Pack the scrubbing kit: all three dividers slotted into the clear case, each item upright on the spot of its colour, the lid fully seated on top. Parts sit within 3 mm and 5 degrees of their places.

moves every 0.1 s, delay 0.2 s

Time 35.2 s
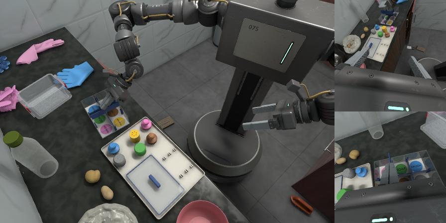C554 R432685389434560455443500582001e452634479 L565643347423559524554538575110e668625304

R501505500
R501509500
R500511500
R500511500
R500510500
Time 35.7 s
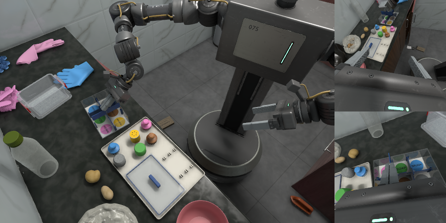C554 R432688389435561455443500582001e452635479 L565643347423559524554538575110e668625304

R500511501e502501503
R500512501e501501504
R500512500e501502503
R500512500
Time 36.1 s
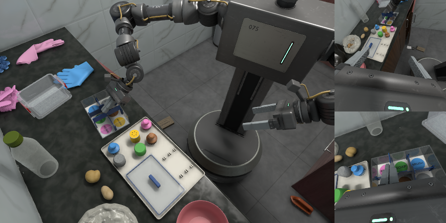C554 R432692389434560455443500582001e453636481 L565643347423559525554538575110e668625304

R500512500
R500512500
R501511500
R501511500
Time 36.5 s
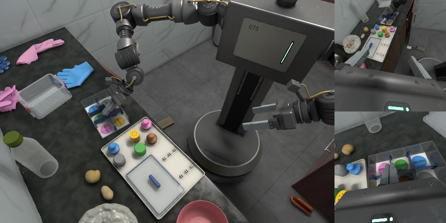C554 R432696389434560455443500582001e453638482 L565643347423559525554538575110e668625304

R501510500
R500510500
R500507500
R500504499
